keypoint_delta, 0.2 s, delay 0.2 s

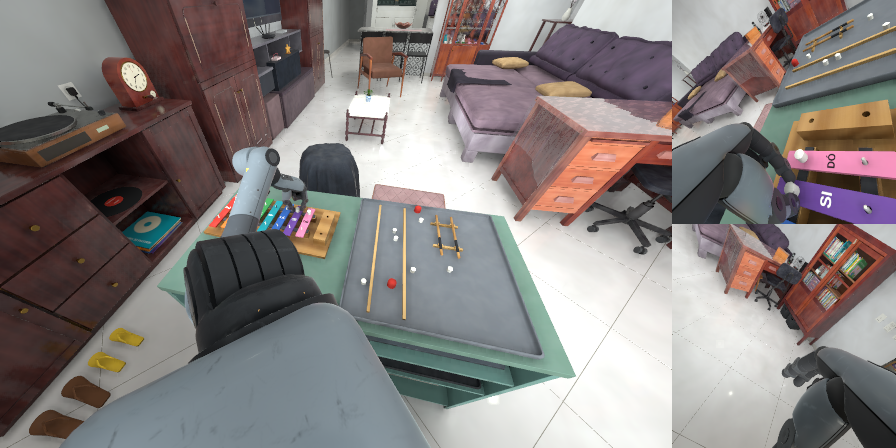R 488 212 -390, 0 100 0, 88 0 47, 96, tips 17 -13 122, 29 106 123, 6 107 125, -18 107 121. L -134 516 580, 0 100 -1, -88 0 -47, 2, tips 17 -33 123, 25 -59 124, 6 -44 68, -13 -42 60. Base. Head 62 46. Camera 577, 0 72 70, 100 0 0

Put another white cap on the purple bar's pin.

Rt500500500 L500500500496499498504499502t500501500i500499500m500500500r500500499 B500500500
